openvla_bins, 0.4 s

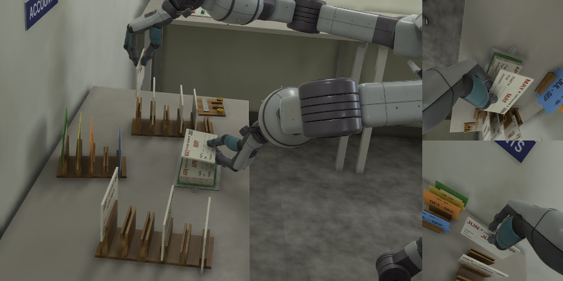R -216 -247 2034, -17 90 41, -98 -12 -13, 0, tips 20 48 152, 32 67 154, 3 65 153. L 5 21 1911, -76 -19 62, -8 -92 -37, 0, tips 22 -47 152, 30 -65 155, 6 -67 154. Base. Camera 907, 8 -90 -42

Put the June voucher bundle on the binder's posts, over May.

128 128 128 128 128 128 0 127 128 128 128 128 128 128 128 128 130 128 129 128 128 128 0 128 128 128 128 128 128 128 128 128 128 128 128
